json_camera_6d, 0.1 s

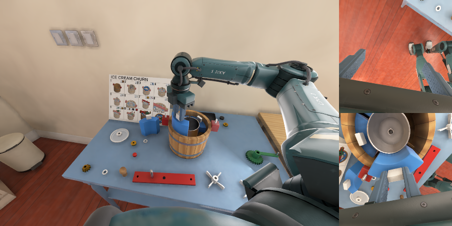R 40 10 508, 1 78 63, 57 51 -64, 28. L -451 124 220, 0 78 62, 99 -7 9, 110. Base. Head -26 39. Camera 566, 0 -78 -63
{"right": {"position": [0.040, 0.010, 0.508], "rotation": [0.822, -0.361, 0.441, 0.570, 0.511, -0.644], "gripper": 0.028}, "left": {"position": [-0.451, 0.124, 0.220], "rotation": [-0.114, -0.620, 0.776, 0.994, -0.067, 0.092], "gripper": 0.110}, "base": [0.000, 0.000, 0.000], "head": [-0.450, 0.680]}

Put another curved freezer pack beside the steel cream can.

{"right": {"position": [0.040, 0.022, 0.518], "rotation": [0.822, -0.361, 0.440, 0.570, 0.511, -0.644], "gripper": 0.017}, "left": {"position": [-0.451, 0.124, 0.220], "rotation": [-0.114, -0.620, 0.776, 0.994, -0.067, 0.092], "gripper": 0.110}, "base": [0.000, 0.000, 0.000], "head": [-0.450, 0.680]}
